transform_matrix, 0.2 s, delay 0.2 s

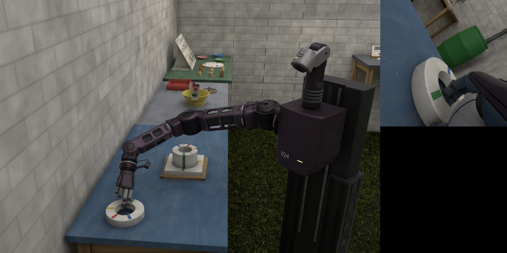R 580 -386 20, 33 4 -94, 47 86 20, 28, tips 12 22 104, 20 63 105, 5 63 105, -8 34 49, -18 33 45. Base. Camera 1119 656 807, -58 -72 -39, -78 63 0
matrix: -0.820 0.470 0.328 0.580 0.510 0.859 0.044 -0.386 -0.261 0.203 -0.944 0.020; gripper: 0.028; thumb: 0.012 0.022 0.104; index: 0.020 0.063 0.105; middle: 0.005 0.063 0.105; ring: -0.008 0.034 0.049; little: -0.018 0.033 0.045
base: 0.000 0.000 0.000

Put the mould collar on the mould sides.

matrix: -0.819 0.470 0.328 0.580 0.511 0.859 0.044 -0.386 -0.261 0.203 -0.944 0.039; gripper: 0.013; thumb: 0.016 0.048 0.094; index: 0.019 0.048 0.102; middle: 0.004 0.050 0.101; ring: -0.008 0.035 0.048; little: -0.018 0.034 0.044
